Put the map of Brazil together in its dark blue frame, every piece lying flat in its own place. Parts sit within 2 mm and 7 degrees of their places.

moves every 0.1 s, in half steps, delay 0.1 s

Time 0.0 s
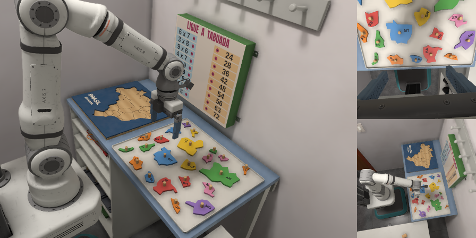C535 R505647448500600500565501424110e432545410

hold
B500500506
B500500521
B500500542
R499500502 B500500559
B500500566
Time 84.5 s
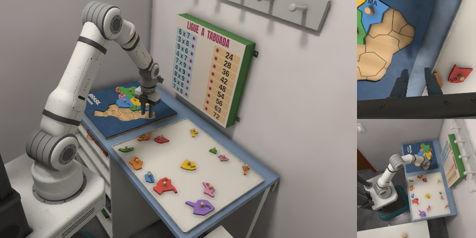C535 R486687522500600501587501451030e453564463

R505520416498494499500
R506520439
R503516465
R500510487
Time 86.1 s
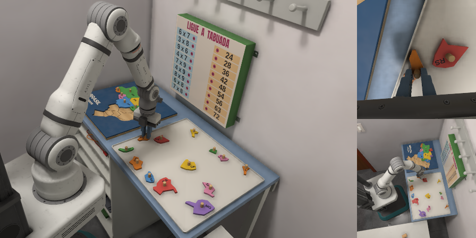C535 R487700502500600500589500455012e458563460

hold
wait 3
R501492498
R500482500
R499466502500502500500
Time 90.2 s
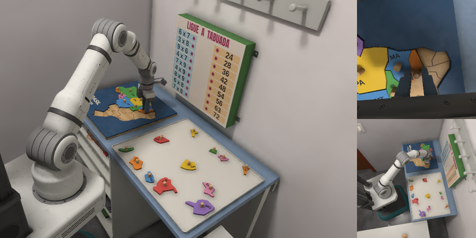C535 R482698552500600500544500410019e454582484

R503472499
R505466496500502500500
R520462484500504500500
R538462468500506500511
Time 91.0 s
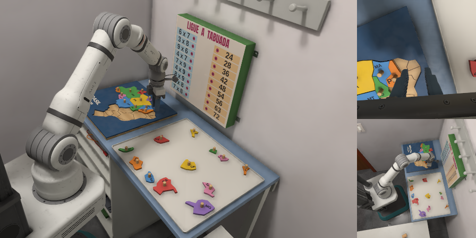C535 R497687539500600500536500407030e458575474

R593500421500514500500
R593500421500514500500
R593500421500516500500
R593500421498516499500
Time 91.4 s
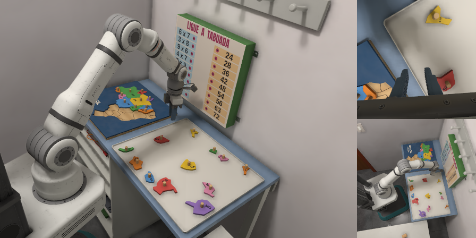C535 R517686522500600501526501403030e468573466

R594500419498514499500
R594500419500514500500
R593498421500516500500
R593500421498516499500
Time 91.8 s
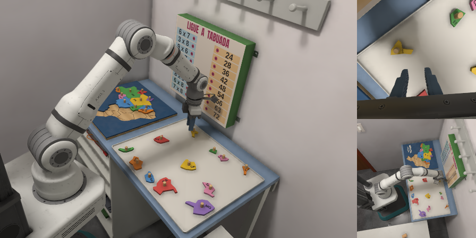C535 R538687505499600501515501401030e478574458

R595504422499514497500
R593508421501514498500
R591512422500514500500
R587516429500514500500
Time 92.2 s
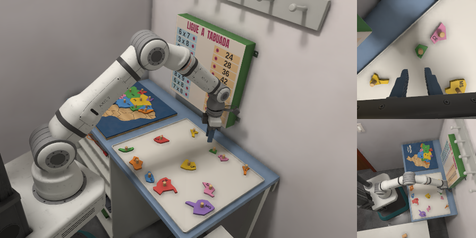C535 R558688488500600501504501400030e488578450

R570520443498512499500
R551518457498508499500
R527514476
R510510490501502498500
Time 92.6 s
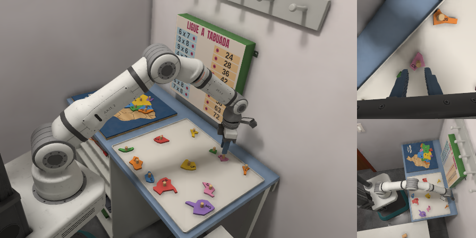C535 R572691477499600500496500400030e498586444

hold
R500500500500500500500
hold
hold
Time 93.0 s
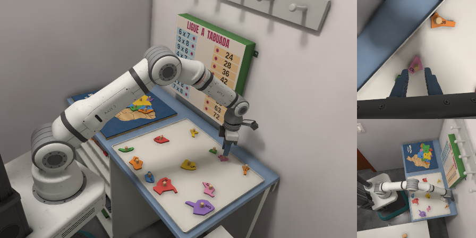C535 R572692476500600501496501400030e499587444

R500512500
R500524500
R500532500
R500530500500500500470
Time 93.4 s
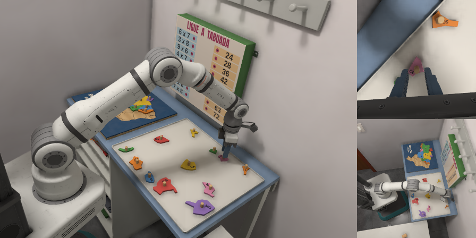C535 R572696476500600500496500400030e500588444

R500522500
R500512500
hold
hold
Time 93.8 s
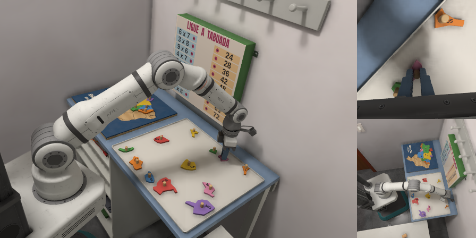C535 R572700476500600500496500400011e501590445

hold
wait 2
R500490500
R500480500
R499466502
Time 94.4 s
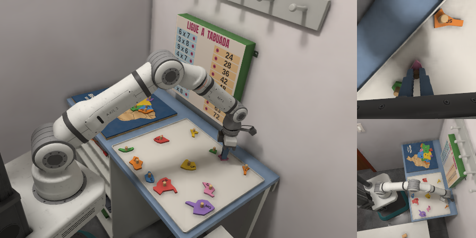C535 R572699476500600500496500400010e501590445

R494458506500498500500
R479452518500490500500
R461452534500480500500
R438462555500470500500
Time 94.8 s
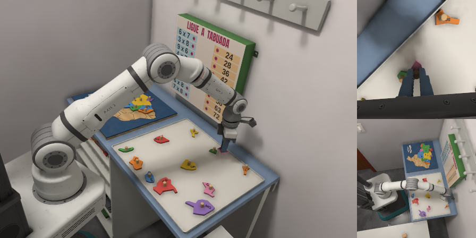C535 R569690479500600501501501400010e497585445

R421474573500460500500
R409488583499454502500
R405496587499452502500
R405500587500452500500
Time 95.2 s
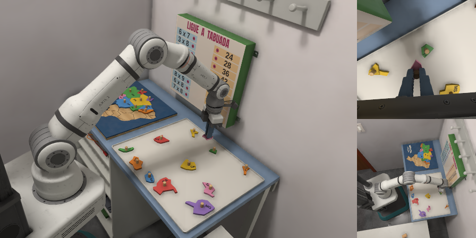C535 R552685495500600500531500405010e487578451

R405498587500452500500
R405498587502452501500
R405500587501452503500
R405500587500452500500
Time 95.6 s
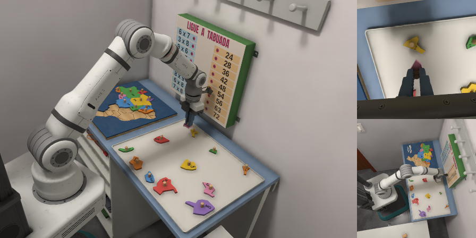C535 R532685513500600500562500422010e477574459

R405500587500452500500
R403502586502452501500
R405506587501452503500
R407512586500452500500
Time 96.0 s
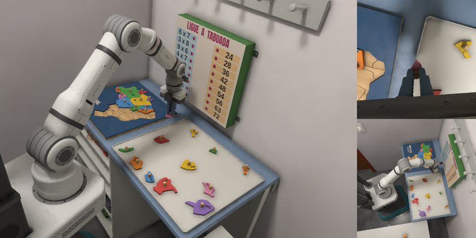C535 R511685532500600500586500449010e467574468

R413516580500456500500
R429518564502464501500
R450518546502474501500
R472514526502486501500
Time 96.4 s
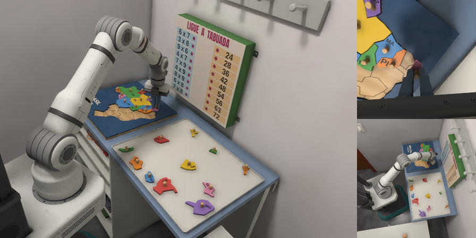C535 R494689548500600500597500477010e459578478

R487508511500494500500
hold
hold
hold
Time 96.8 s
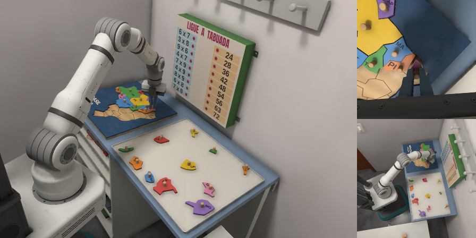C535 R491691550500600500598500481010e457580481

hold
R500506500
R500514500
R500522500
R500526500
R498524499
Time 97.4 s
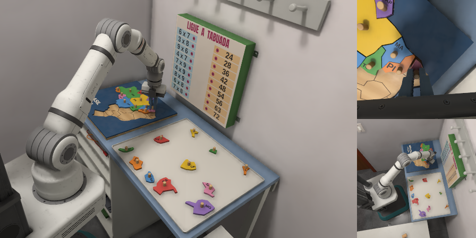C535 R491693550500600500598500481010e458581481

R498518499
R500512500
R500508500
R500504500
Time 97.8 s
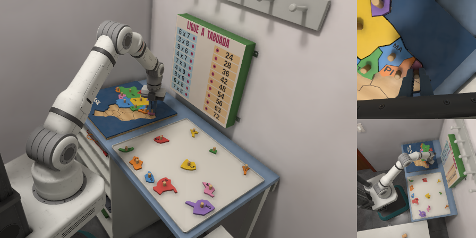C535 R491698550500600500598500481010e458583483

hold
hold
R500500500500500500510
R500500500500500500509
hold
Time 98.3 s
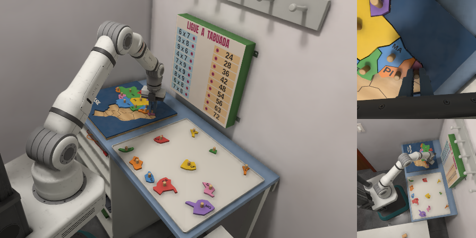C535 R491698550500600500598500481010e459584483

hold
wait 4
R500492500
R501484498
R501474498
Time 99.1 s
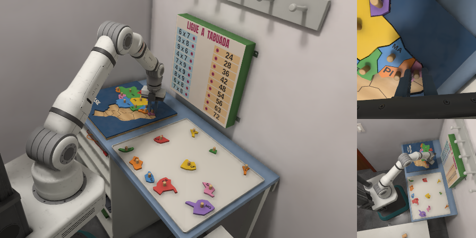C535 R491698550500600500598500481019e458583483

R505466496
R520462484
R539462466500500500511
R564470446
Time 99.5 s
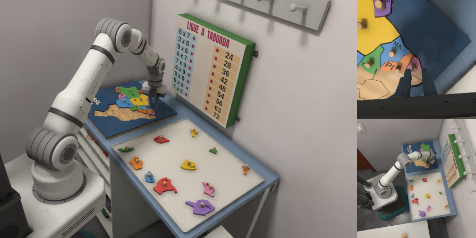C535 R493691549500600500598500481019e458580480

R580480428
R592490418
R596496416
R597498414500498500500
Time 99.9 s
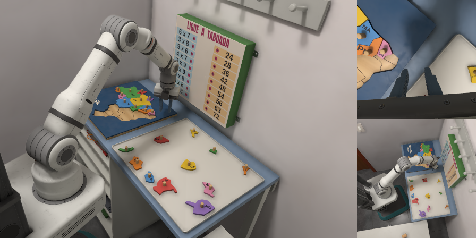C535 R509687535500600500598500481030e465576471

R597500414
R597500414
R596502416
R599504415
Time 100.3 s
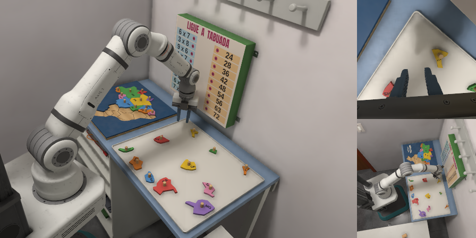C535 R530686516499600501598501482030e476575462

R599506415
R595512418
R588518423
R571520436
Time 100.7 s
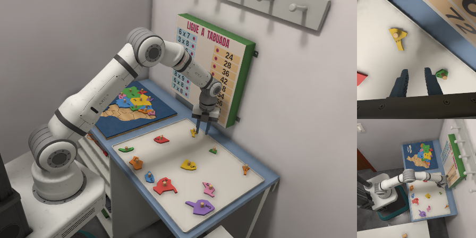C535 R551688498499600501598501482030e487579454

R552518455
R529514477
R512508491
R502504496
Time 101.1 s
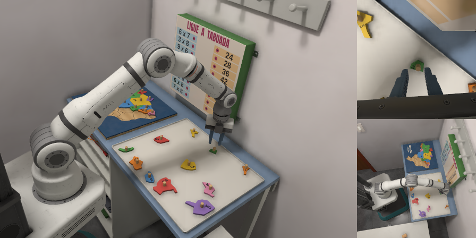C535 R563692488500600501598501482030e494584450

hold
hold
hold
R500512500
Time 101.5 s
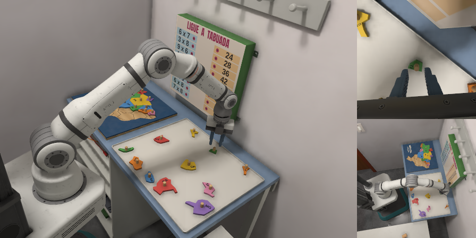C535 R563692488500600500598500482030e494584450

R498524499
R498532499
R500530500500500500470
R500522500
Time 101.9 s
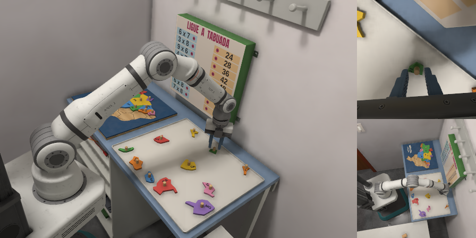C535 R563698488500600500598500482030e495586450

R500512500
hold
hold
hold
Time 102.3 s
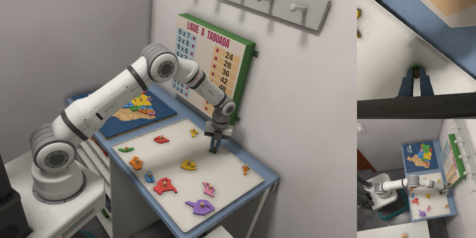C535 R563700488500600500598500482011e496588451

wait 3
R500492500
R500480500
R499466502
R494456503
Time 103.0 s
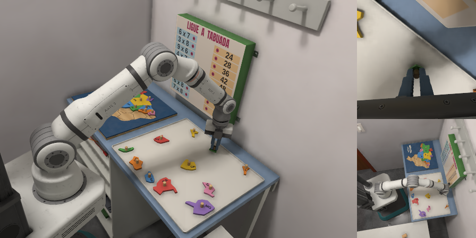C535 R563697488500600500598500482010e496587451

R481452515500502500500
R463452530500504500500
R439462549500508500500
R420474563500510500500
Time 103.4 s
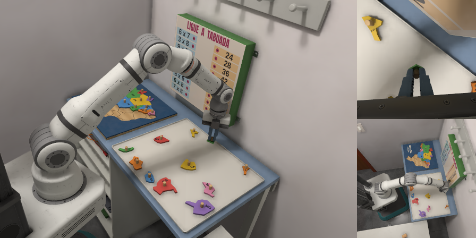C535 R558687492500600500598500480010e491581451

R409488571500512500500
R405496574499512502500
R404500575501512503500
R404500575502514501500
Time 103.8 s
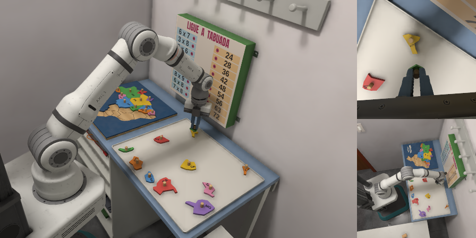C535 R538685507500600500596500471010e480575457

R404500575500514500500
R406498576500512500500
R406502576502512501500
R404506575502512501500
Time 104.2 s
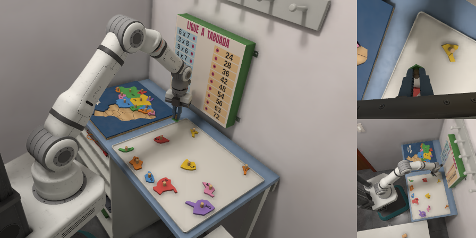C535 R517685524500600500592500462010e470573464

R406512572500512500500
R412516568500512500500
R431518556501510503500
R450516541501506503500
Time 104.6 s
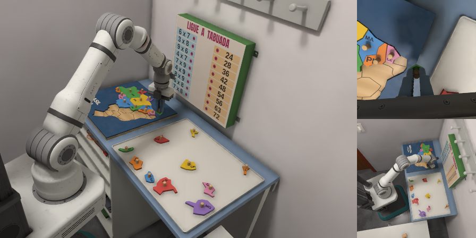C535 R498688539500600500589500454010e461574473

R471512523
R488508509500502500500
hold
R500502500
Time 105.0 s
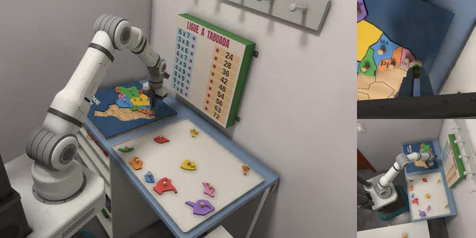C535 R493690543499600500587500452010e458577477

hold
hold
R500506500
R500514500
R500522500
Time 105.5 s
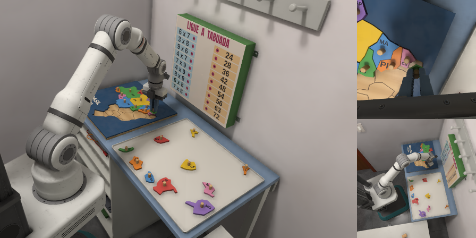C535 R493691543499600500587500452010e458577477

R501526498
R499524497
R498518499
R500512500
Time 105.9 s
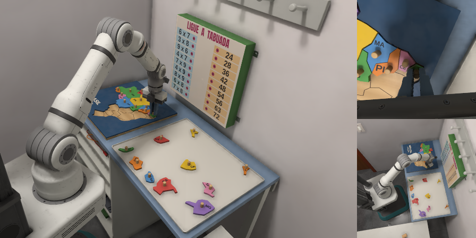C535 R493697543499600500587500452010e459579479

R500508500
R500504500
hold
hold
R500500500500500500510
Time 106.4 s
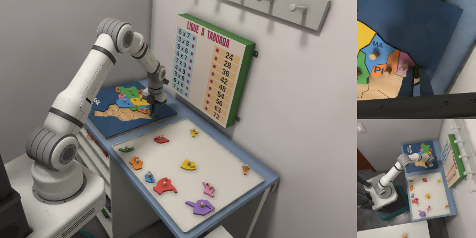C535 R493698543499600500587500451010e460580480

R500500500500500500509
hold
hold
hold
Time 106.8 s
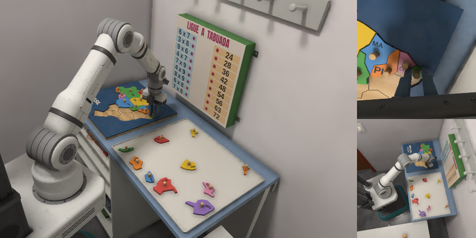C535 R493698543499600500587500452019e459580480

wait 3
R500492500
R500484500
R503474499
R506466497501504498500
R525462488503512499500
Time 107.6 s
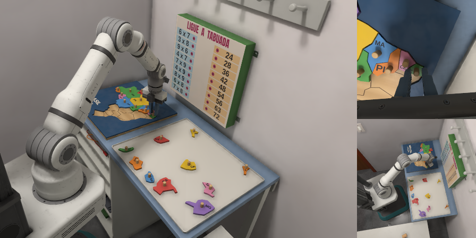C535 R493695543500600500587500452019e459579479

R546462478504522497511
R577470463504538497500
R599480452505548496500
R614494446506556494500
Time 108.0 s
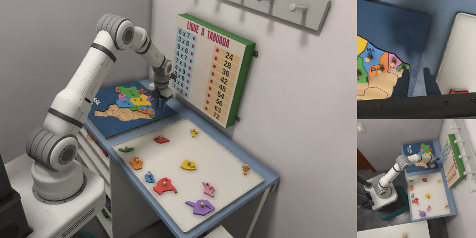C535 R502688539501600502578500437030e462575473

R619504444506558494500
R618512443504556493500
R611516447505554491500
R589518458502544492500
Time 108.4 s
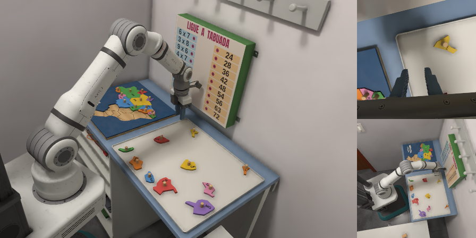C535 R528688527507600504546501411030e473577467

R565518469501532494500
R535516482500518496500
R515510493
hold
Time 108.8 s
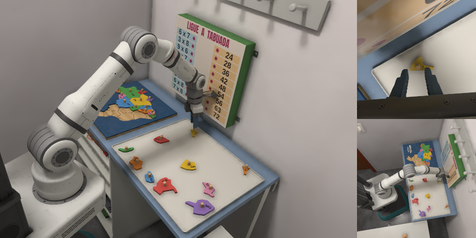C535 R542692520512599503522500402030e480581465

R500500500500500500500
hold
hold
R498512499
R498524499
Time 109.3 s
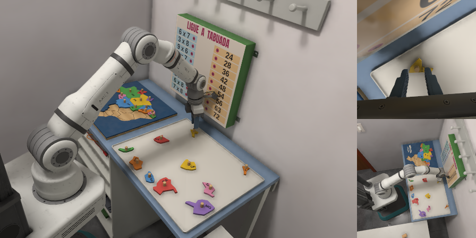C535 R543692520512599503522500402030e480581465

R497532501
R499532502500500500470
R500522500
R501510498
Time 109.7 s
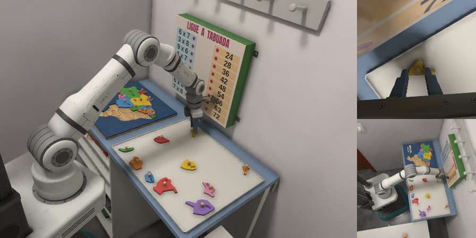C535 R542698520512599503522500402030e482584467

R500502500
R500500500
hold
hold
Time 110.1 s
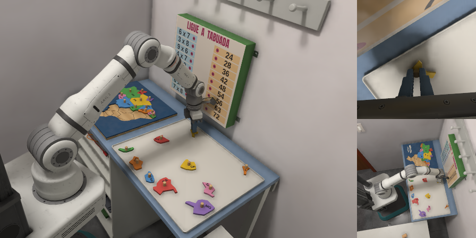C535 R543700520512599503522500402010e482585467

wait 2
R500492500
R500480500
R500466500500498500500
R497456501500494500500
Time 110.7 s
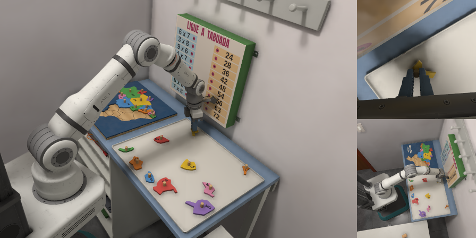C535 R543697520512599503522500402010e482584466

R491450504500482500500
R480452507500466500500
R470462513500444500500
R461474517499426502500
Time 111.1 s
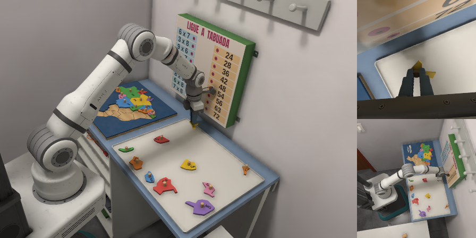C535 R540687521511599505540500408010e478578464

R454488521499414502500
R453496520500410500500
R451500519500410500500
R451500519500408500500
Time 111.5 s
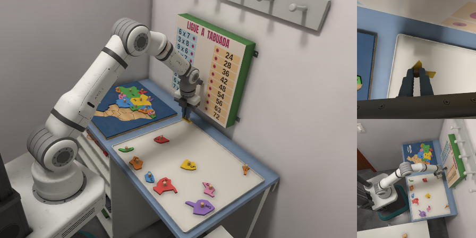C535 R530685525506599511586500450010e474575463

R451500519500408500500
R452498517500410500500
R452498517500410500500
R452500517500408500500
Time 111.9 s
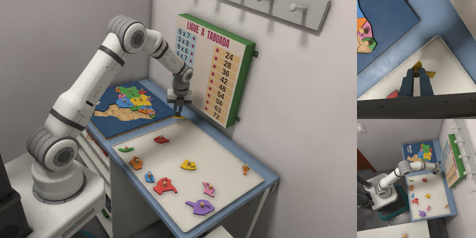C535 R520685529498599512599500515010e471573464

R452500517499408502500
R452500517500408500500
R453500515500410500500
R451500514500410500500
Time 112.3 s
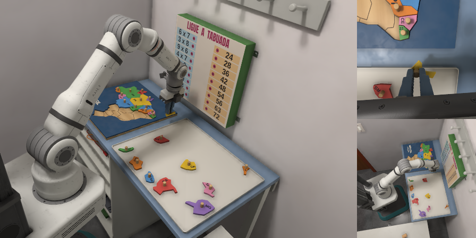C535 R509685533491599509568500574010e468574467

R453500515500410500500
R453500515500408500500
R455502516500408500500
R455506516500410500500
